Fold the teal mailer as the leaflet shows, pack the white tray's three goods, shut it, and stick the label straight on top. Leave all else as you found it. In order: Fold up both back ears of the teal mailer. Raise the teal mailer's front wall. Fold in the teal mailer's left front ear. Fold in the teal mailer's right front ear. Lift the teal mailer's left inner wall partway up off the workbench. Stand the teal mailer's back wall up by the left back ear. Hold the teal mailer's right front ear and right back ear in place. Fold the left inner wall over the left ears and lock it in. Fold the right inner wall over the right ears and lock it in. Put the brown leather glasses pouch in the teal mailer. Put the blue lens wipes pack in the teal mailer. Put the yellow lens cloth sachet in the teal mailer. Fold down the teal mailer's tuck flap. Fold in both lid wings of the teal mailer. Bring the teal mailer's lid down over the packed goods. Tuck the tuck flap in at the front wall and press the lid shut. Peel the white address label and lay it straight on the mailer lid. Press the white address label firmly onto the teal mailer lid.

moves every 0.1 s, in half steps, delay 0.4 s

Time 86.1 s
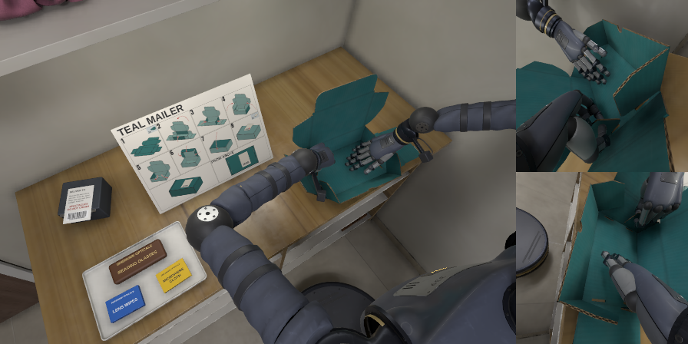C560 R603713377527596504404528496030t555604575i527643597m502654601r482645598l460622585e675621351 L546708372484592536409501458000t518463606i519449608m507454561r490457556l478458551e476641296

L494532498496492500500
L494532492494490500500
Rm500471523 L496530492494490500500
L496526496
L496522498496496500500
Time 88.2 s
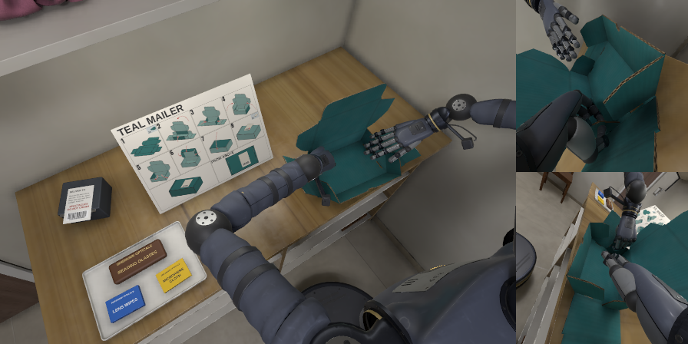C560 R611700379486599505404488476030t555604575i527643597m504653602r482645598l460622585e692623338 L546710370482592534413501451000t516463606i519449608m507454560r490457556l478458551e475645294

R514516505500488532500
R512516505500488532500
R512516507502486532500
R510520507502488530500
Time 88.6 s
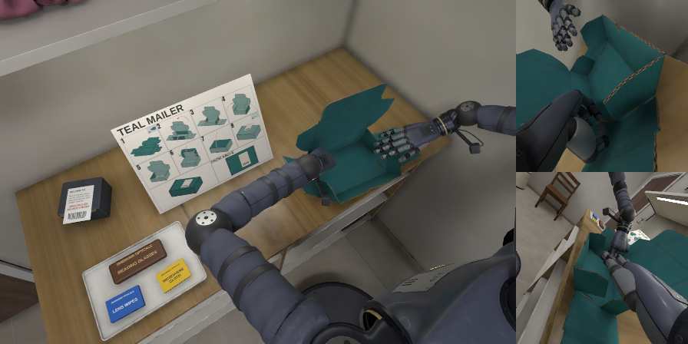C560 R614703380462593504412466466030t555604575i527643597m504654602r482645598l460622585e693628335 L546710370481592534413501451000t516463606i519449608m507454560r490457556l478458551e475645294

R510538505503492520500
R508552502
R502546504
R498530506498500498500
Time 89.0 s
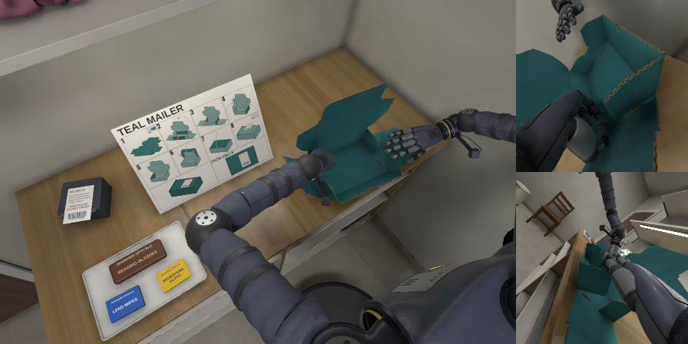C560 R616705381440580500427446458030t555604575i527643597m504654602r482645598l460622585e690634337 L546710370481592534413501451000t516463606i519449608m507454560r490457556l478458551e475645294

R493516510496500498500e483504511
R489512511494502496500i500499501
R487508513492500494500
R487510513492500494500i500497504
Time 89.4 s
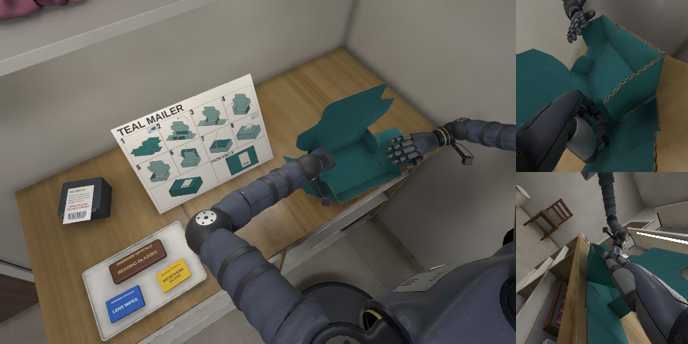C560 R617714381435576499432442456030t555604575i527644596m504654602r482645598l460622585e685642339 L546710370481592534413501451000t516463606i519449608m507454560r490457556l478458551e475645294

R487510513492500496500i501496505
R487510513492500496500
R487510513494500496500
R487512511494500494500i501495505
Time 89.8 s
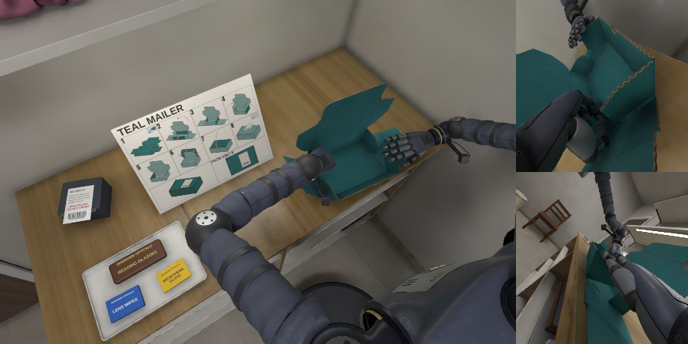C560 R615715383437577495431441459031t555604575i526646594m504654602r482645598l460622585e682643342 L546710370481592534413501451000t516463606i519449608m507454560r490457556l478458551e475645294

R489514511492500494500i501495505
R489514511492500494500i501495505
R489514509492500496500i501495505
R490514507492500496500i501495505
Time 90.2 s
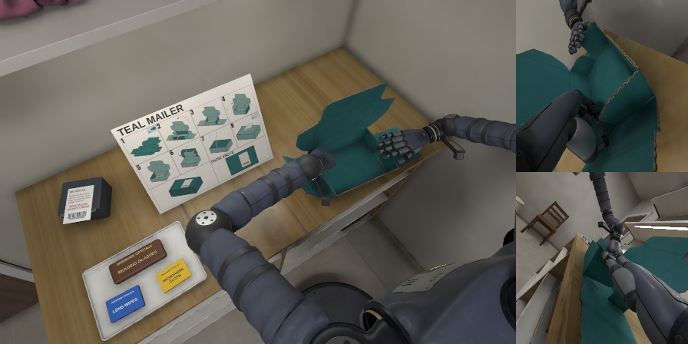C560 R613716385438578491430440462030t555604575i526645595m504654602r482645598l460622585e677645344 L546710370481592534413501451000t516463606i519449608m507454560r490457556l478458551e475645294

R496514502488500493500i501495505
R500512496484500491500
R502510492483500489500i502496505
R504510492482500491500
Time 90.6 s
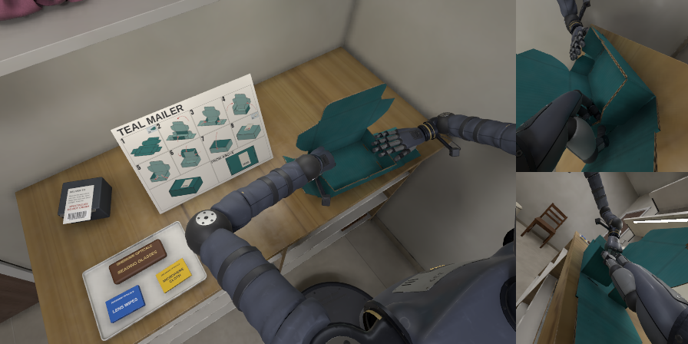C560 R610717387440579486428439466029t555604575i526642597m504654602r482645598l460622585e673647347 L546710370481592534413501451000t516463606i519449608m507454560r490457556l478458551e475645294

R504510494488500493500i502497504
Ri501498503l500499502
Ri501499502
Ri501499502l500497503
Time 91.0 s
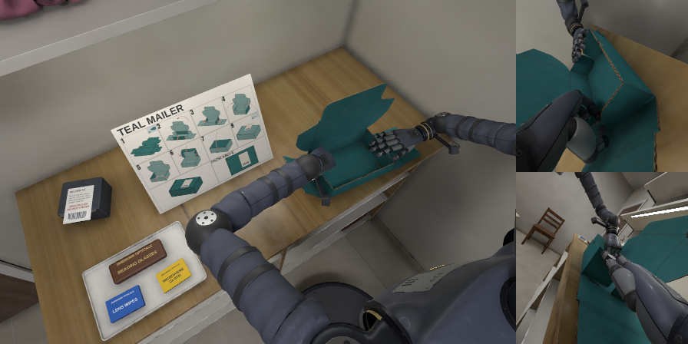C560 R611718386443579477425439473029t555604575i527641599m504654602r482645598l460624584e670648348 L546710370481592534413501451000t516463606i519449608m507454560r490457556l478458551e475645294

Ri501499502l500498503 Lt503483489i503515488
R500510500 L494518498t501494497i501506497m500500501
Rl500496504 L494514498t500501500i500499500
Rl500495505 L496510498t500502500i499498501
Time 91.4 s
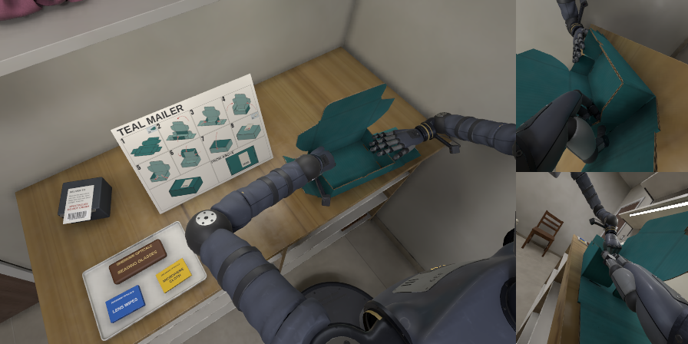C560 R611718385444579475425439475030t555604575i527644597m504654602r482645598l460625582e669648348 L546710370481592534413500451000t516463606i519449608m507454560r490457556l478458551e475645294

Ri501497504 L496504498t500503500i499496501
L496498500t500504500i499495500
Rl499496504 L496488500t501512499i499486499m500502504r500502504l500502504
Ri501497502 L502456492t500513501i498484499m500503509r500501504l500501503
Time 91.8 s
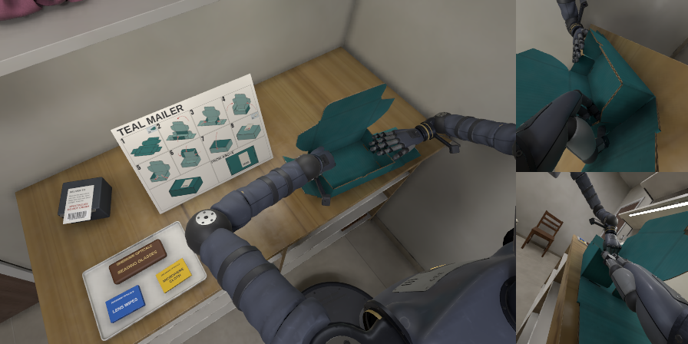C560 R611718385444579475425438475030t555604575i527644596m504654602r482645598l461625583e669648348 L546710370482592533413500451000t516464607i519449608m507454560r490457556l478458551e475644294

L509424482m500503509r500502507l501502506e484458501
Rl498496505 L511410479t500503500m499500506l500501502e482448501
L511414481t501498499m499500505r500500504l501502503e486452501
Ri500497502 L507448488t501498499m500500504r500500502l501501503
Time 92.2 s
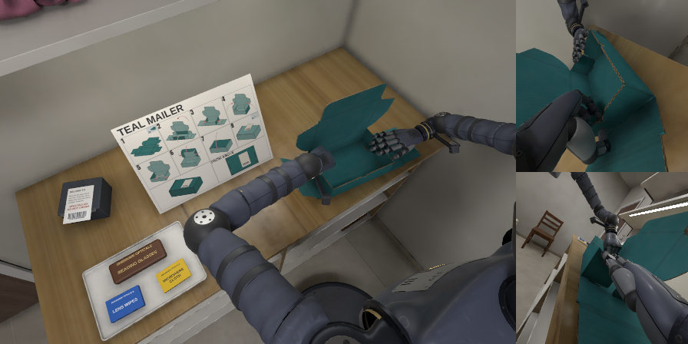C560 R610718385444579475425438475030t555604575i527644597m504654602r482645598l461624583e670648348 L546708369481593532413500451010t516472606i518439608m507455563r490458558l478459552e474644294

Ri500497503l499494507 Lr500500502
hold
Ri500499501 L500502502r500500501l500500501
Ri499499502
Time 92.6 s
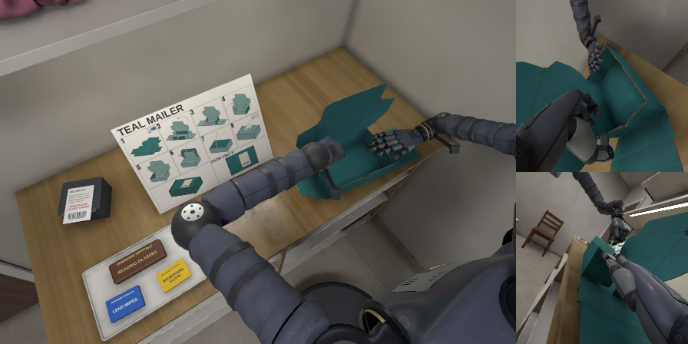C560 R611718385444579475425438475029t555604575i528642598m504654602r482645598l460625583e670648348 L548690365481592533413500451019t517477606i517430608m506457572r490459564l478461556e471634294

hold
L500500500
Ri499499501l500494506
Ri499500500
Ri500501499l500494506
Rl500493507
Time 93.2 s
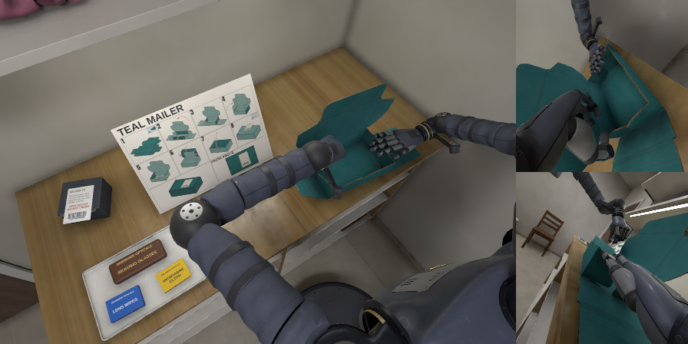C560 R611718385443579475426438474029t555604575i527642598m504654602r482645598l459624584e670648348 L548689364481593533413500451018t517477606i517430608m507457574r490459566l479461559e470633294

Ri500501500
Ri500500501 Lt500500501i500499502m500500501
Ri500500501 Lt501505509i499492510m499499512r499500503l500500502
Ri500500501 Lt502518516i501479516m498489532r499500525l502503512
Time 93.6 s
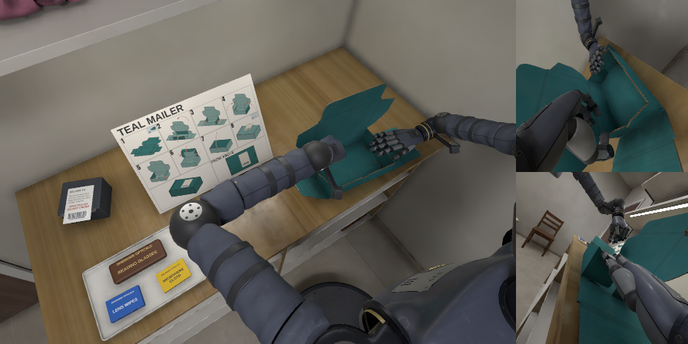C560 R611718385443579475426438474029t555604575i526642598m504654602r482645598l460623584e670648348 L548689364481593533413500451018t517477606i517430608m507457574r490459566l479461559e470633294

Ri500498502l500493507 Lt499528516i503471514m497460547r497474551l499490539
Lt500529509i504477507m498440539r496447552l494459547
Ri500499501 Lt499520502i504489501m499447520r498434530l491435530
Ri500499501 Lt498509499i502494499m500474503r500457508l492445507
